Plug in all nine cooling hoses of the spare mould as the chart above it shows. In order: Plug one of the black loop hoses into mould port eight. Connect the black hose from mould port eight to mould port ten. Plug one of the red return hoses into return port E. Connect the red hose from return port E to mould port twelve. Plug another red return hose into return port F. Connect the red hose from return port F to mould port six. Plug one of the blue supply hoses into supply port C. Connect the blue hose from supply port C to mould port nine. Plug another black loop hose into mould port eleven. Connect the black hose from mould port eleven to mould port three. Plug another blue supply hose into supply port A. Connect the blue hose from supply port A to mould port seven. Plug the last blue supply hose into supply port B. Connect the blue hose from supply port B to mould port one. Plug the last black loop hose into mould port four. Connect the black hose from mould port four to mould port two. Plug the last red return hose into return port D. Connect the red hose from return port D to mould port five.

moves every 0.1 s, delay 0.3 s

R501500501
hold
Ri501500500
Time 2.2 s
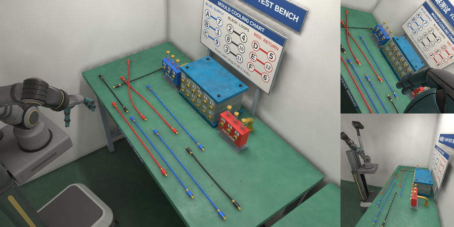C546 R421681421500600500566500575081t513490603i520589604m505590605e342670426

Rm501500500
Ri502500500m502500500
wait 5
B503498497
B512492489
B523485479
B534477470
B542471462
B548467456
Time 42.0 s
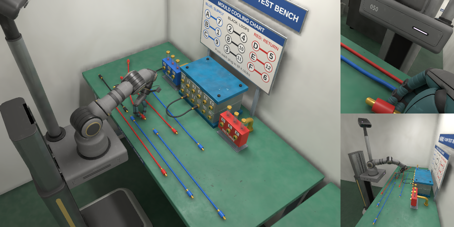C546 R460791528517592465420492441011t514528603i519553605m505550604e459709497

R497445499510500486500t502515495m499495498
R495444501510500486500
R493442503511500485500t502516495i499490497m500494498
R491442504511501484500i499489497
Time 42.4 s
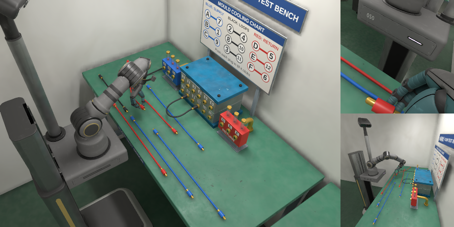C546 R459772528532592476420513442011t513528604i520552605m505550604e457690488

R488441506511501484500
R486441509512500484500t501517494m500493497
R485440511512500484500
R484440512512500484500
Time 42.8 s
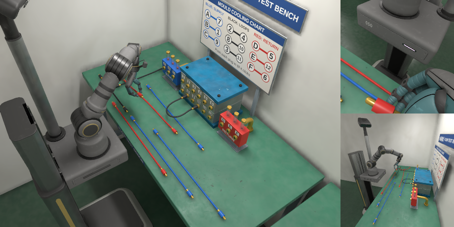C546 R458751530550586488425536445011t513528604i520552605m505551604e447674479

R484440512512500484500
R484441512512500484500
R484441512512500483500
R484441511512500483500
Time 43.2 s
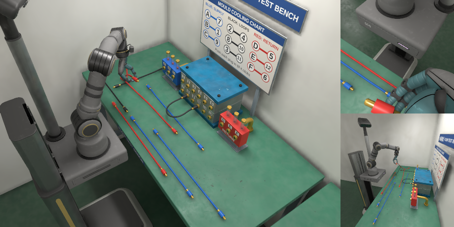C546 R453732533564577499433556452011t512528604i521551605m505551604e434664472

R486440507512499484500
R489442499511497485500
R498451480509492488500
R507463462506487492500e430498449
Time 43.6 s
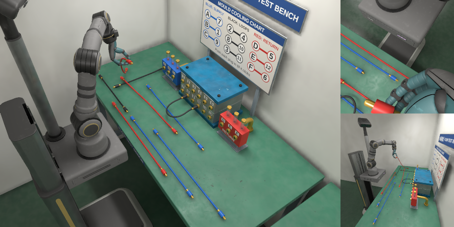C546 R447707539580559511448577463011t512528604i521551605m505551605e423660468

R516480450502484496500e442504443
R521493447500484501500e470508444
R530507449497484504500e493507449
R538517453494483506500e502507458
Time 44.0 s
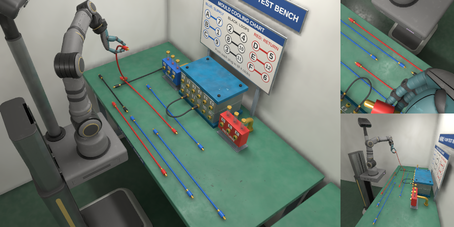C546 R445689534587544524464588469011t512528604i521551605m505551605e406658457

R543526460491483506500e510505470
R547533468490484507500e516502482
R548537475489485506500e517499494
R549538478489486506500
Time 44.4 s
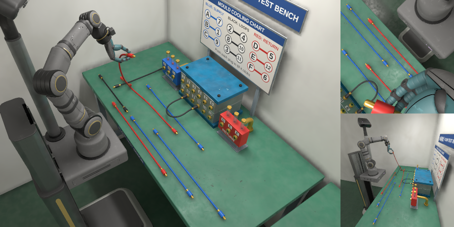C546 R454689516579546541470587460011t511528604i521551605m506551605e399661438

R549539480488486505500
R550539480488487505500
R550539480488487504500
R549538480488486503500
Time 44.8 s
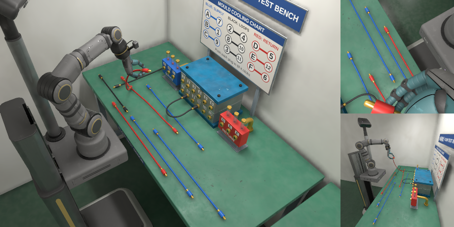C546 R470702506565558549473578444011t511528604i521551605m506551605e404661434

R549538480488486502500
R550538480488486502500
R550539481488486502500
R550539481488486501500
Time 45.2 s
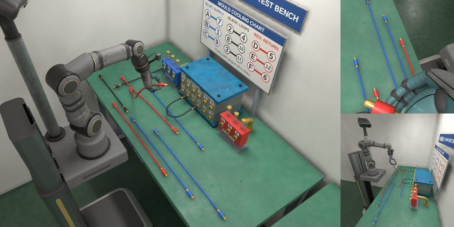C546 R487717499553569550480568429011t511528604i521551605m506551605e410659442

R550539481487486500500
R549539481487487499500
R549539481487487499500e541515530
R549540481488486499500e546518519
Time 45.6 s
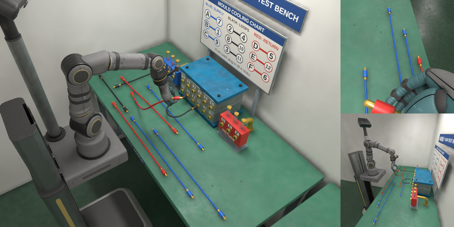C546 R502729493543576548490557419011t511528604i521551605m506551605e419658455

R549540480488486499500e549521510
R549541481488486498500e548524506
R547539483489487497500e547526500
R545538485490487497500e544527496
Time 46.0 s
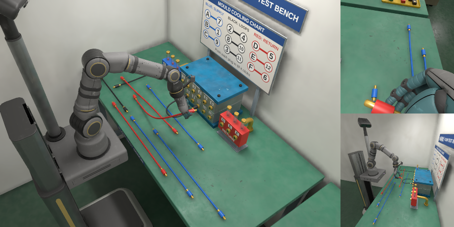C546 R521745485534584541507542409011t512528604i521551605m506551605e433663467

R542535487492488497500e539528495
R538532490494488498500e533528498
R534528493496489498500
R530525497498490498500
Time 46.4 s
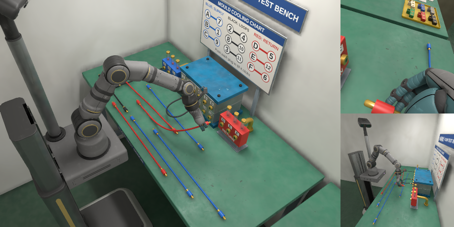C546 R538759478529589534523528407011t512528604i521551605m506551605e450672468

R525521500500492498500
R521517501500493499500
R514511501
hold
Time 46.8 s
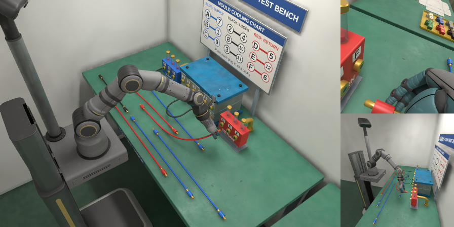C546 R549768475526591532536521409011t512528604i521551605m506551605e461681467

Rt503515495i498492497m499493497
Rt502513496i498493498m499494498
hold
Rt502513496
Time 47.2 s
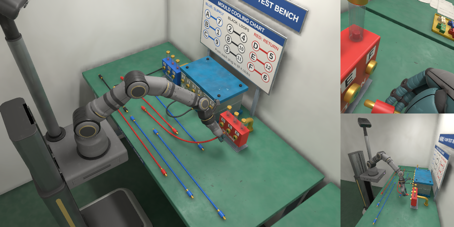C546 R556774476525591533543521412011t512528604i521551605m506551605e465687467

hold
hold
R500500501
hold
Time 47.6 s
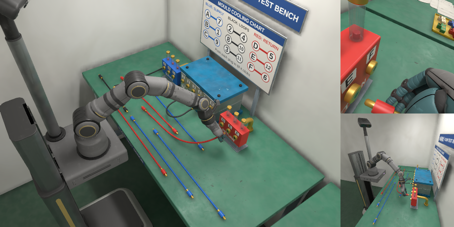C546 R556774476525591533543521412011t512527604i520552606m505551605e465687467

hold
hold
R503498502500501501500
R506496503499502502500
R508496504e506508497
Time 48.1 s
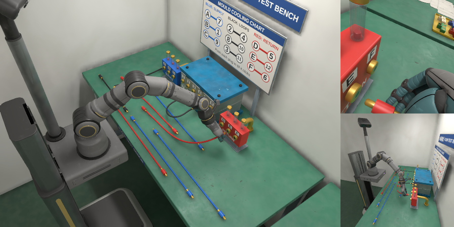C546 R556774476525591533543521412011t512527604i520552606m505550605e465687467

R507498504e506507496
R507499504500501500500
R506500505
hold
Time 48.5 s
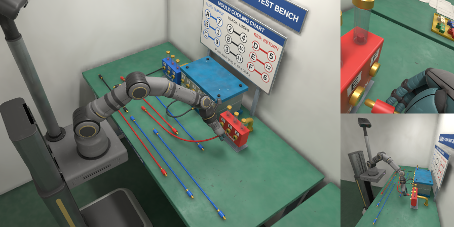C546 R557774477524591533541521411011t512527604i520552606m505550605e467689467

R502499502t502514495i499492497
Rt503516495i499491497m500493497
Rt503518494i498490497m500492497
Rt503519493m500492496
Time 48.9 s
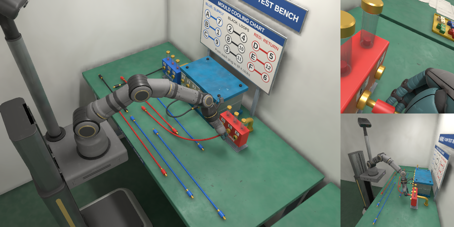C546 R560773478524592532540521411011t512527604i520552606m505550605e468691466

Rt503522492i498488496m500490496
R503500502t504525489i498486494m500488494
R504500504500501500500t504526489i498485494
R506500506
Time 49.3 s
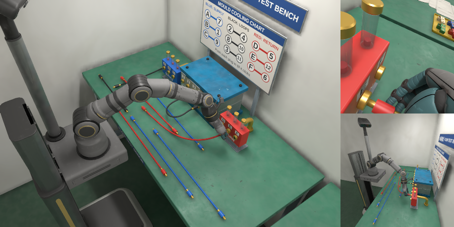C546 R560773478524592532540521411011t512528604i520552606m505550605e468691466

R507500508501501499500
R507500508501501499500
R508500510
R509500511500501500500
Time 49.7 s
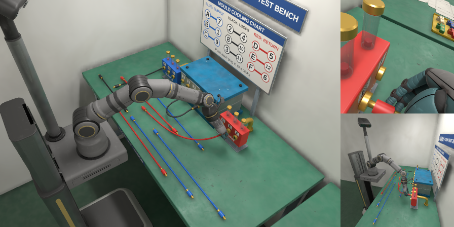C546 R560773479524592532539521410010t512528604i521551605m506550605e469692466

R510500513
R509500513
R507500512501500499500
R507500512
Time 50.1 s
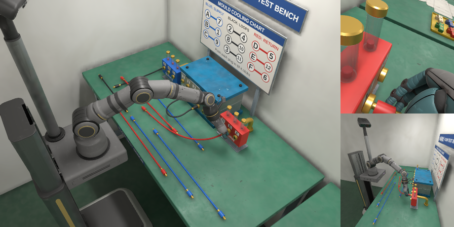C546 R562773479525592531537521409010t510529604i521551605m506551605e470694467

R507500512
hold
hold
R503500505501499499500
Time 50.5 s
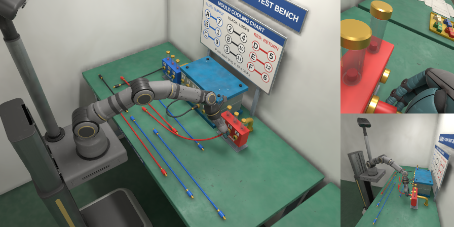C546 R562773480525592530535520408009t509529604i521551605m506551605e471696468

R499500499501499500500
R498500498
R498500498t505519492i497489496m499489495
R498499499500500500500t501507498i499496499m499496499
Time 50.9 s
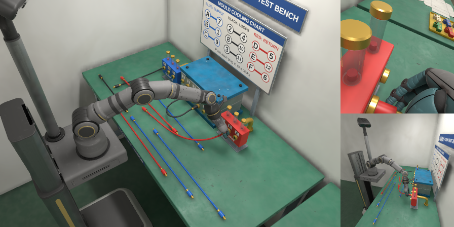C546 R562773480525592530535520408009t509529604i521551605m506552605e471696468

Rt499500500i500501500m499501500
Rt499499500i500501500m500502500
R499500499t499499500i500502500m500502500
Rt499498499i500502499m500502499
Rt500494500i500505500m500505500
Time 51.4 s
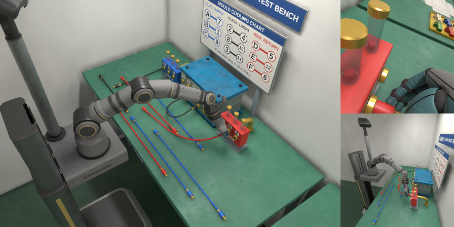C546 R562773479525592530535521409012t510528604i521552606m506552606e470694467

Rt502492500i499506500m500505500
Rt502494500i499504500
Rt502497500
R499497499t502500500
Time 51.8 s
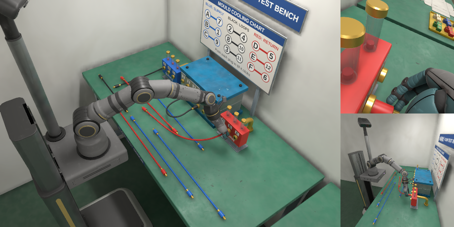C546 R562773479525592530535521409018t509525604i521555605m506555605e470694467

R496483495
R491468489
R482463483
R473467478
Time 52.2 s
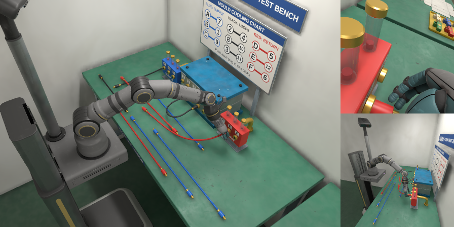C546 R561773479525592530535521409027t512519604i520559605m506559605e470694467

R465477475
R463485474
R473493482
hold
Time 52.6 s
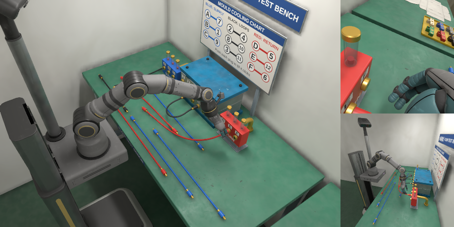C546 R556762474525592530535521409027t513520604i520559605m506559605e463683463

R497500498
hold
hold
B500501500
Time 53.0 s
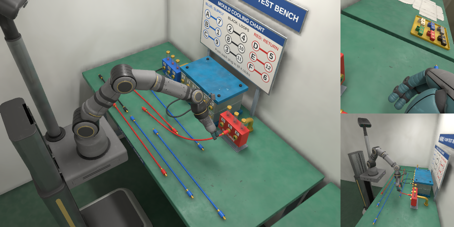C546 R546758467525592530535521409027t513520604i520559605m506559605e455674460

B500508500
B500522500
B500537500
B500548500
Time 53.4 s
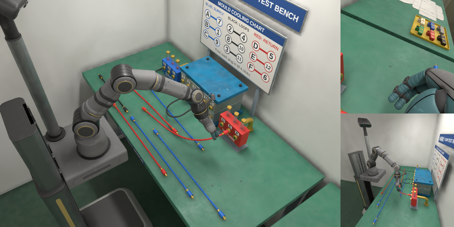C546 R546758467525592530535521409027t513520604i520559605m506559605e455674460

B500555500
B500557499
B500553499
B499545500
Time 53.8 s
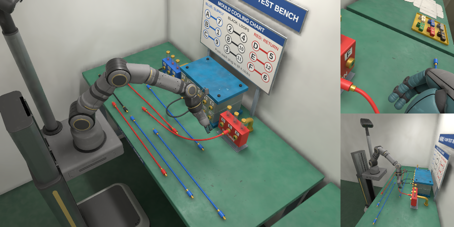C546 R538758479525592530535521409027t513520604i520559605m506559605e448674472

B499534500
B500519500
hold
hold
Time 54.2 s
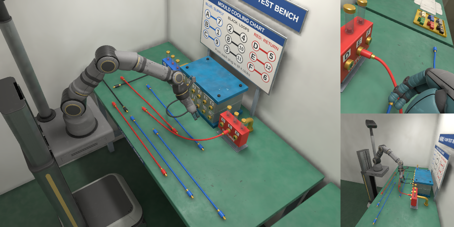C546 R526758499525592530535521408027t513520604i520559605m506559605e436674491

hold
hold
hold
hold
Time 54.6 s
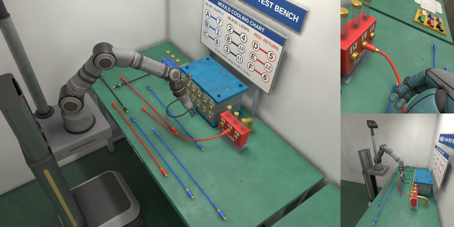C546 R524758502525592530535521409027t513520604i520559605m506559605e433674495

hold
R492503504499494499500
R484507509499488498500
R477510512498483497500
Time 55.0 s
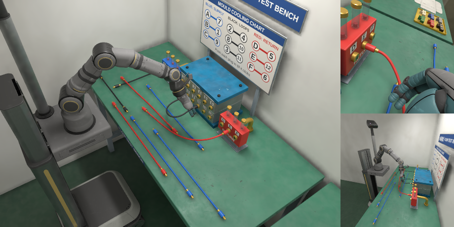C546 R523758502525592530535521409027t513520604i520559605m506559605e433674495

R475512514498480497500
R475512514498478497500
R476512513498477496500
R477512512498477496500
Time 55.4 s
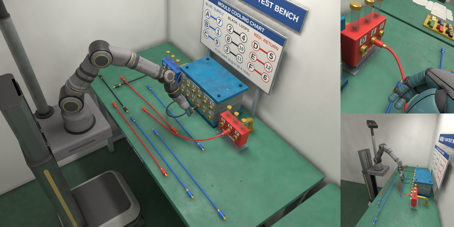C546 R518761505523592532549518414027t513520604i520559605m506559605e430671495

R478511512499478496500
R482509510500482497500
R486507508500485498500
R487508506500488499500e495499507
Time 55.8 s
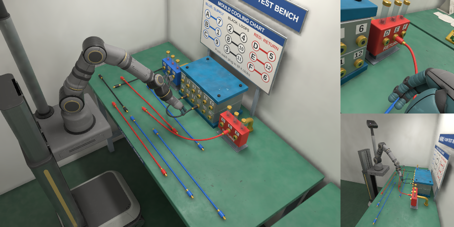C546 R509765510518592535572512431027t513520604i520559605m506559605e424668496

R488508506500488499500e501498488
R486507507500486498500e504498471
R485506508500482496500e505499462
R482506511501479495500
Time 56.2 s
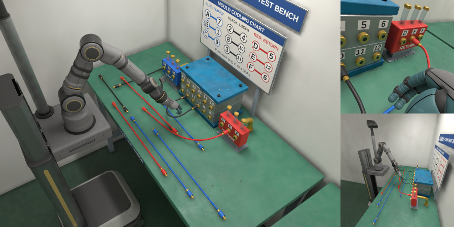C546 R503768514513592538584510446027t513520604i520559605m506559605e421666499

R480506513501477495500
R479505514502477495500
R479505514502477495500
R479505514502477496500
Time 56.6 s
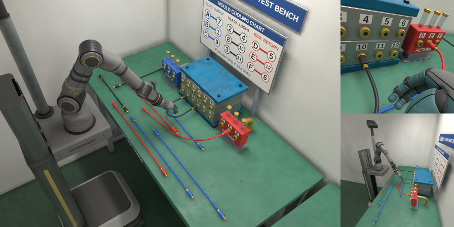C546 R497771517508591540594506465027t513520604i520559605m506559605e423666488

R478505513502477496500
R478505513503477496500
R478504513503477496500
R478505513503476497500
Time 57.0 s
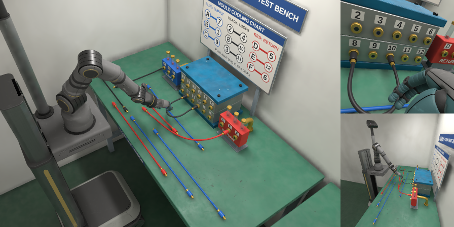C546 R490773521503591542599502490027t513520604i520559605m506559605e424668475

R479506513503476497500
R479509513504477497500
R479512513504477497500
R479517513504477497500
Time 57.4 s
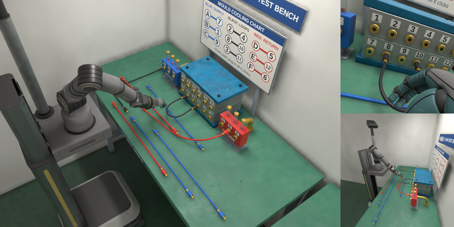C546 R480775527493589545597496522027t513520604i520559605m506559605e425674462

R479521513504478498500
R481522511504480498500
R484520510503483499500
R490513506502489499500
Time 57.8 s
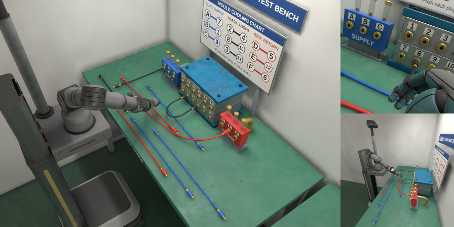C546 R472780531484588545587491549027t513520604i520559605m506559605e428686449

hold
R499502501
hold
hold
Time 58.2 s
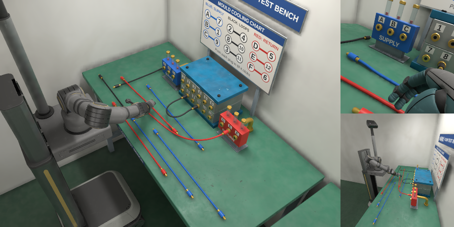C546 R467786534477587545577488563027t513520604i520559605m506559605e430701441

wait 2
R497509505
R494519510499500500500
R493523513
R495520511
